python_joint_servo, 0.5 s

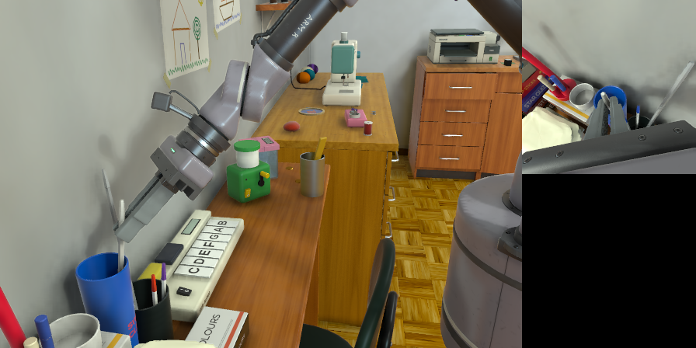R joints -59 39 98 92 22 59, 299 609 259, 7 74 -67, 100 -9 0, 7. Torso joints 208. Camera -295 720 571, 81 -45 -38, -50 -86 -3
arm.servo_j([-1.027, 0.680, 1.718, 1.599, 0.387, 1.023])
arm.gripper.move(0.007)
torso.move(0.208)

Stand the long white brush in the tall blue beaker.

arm.gripper.move(0.044)
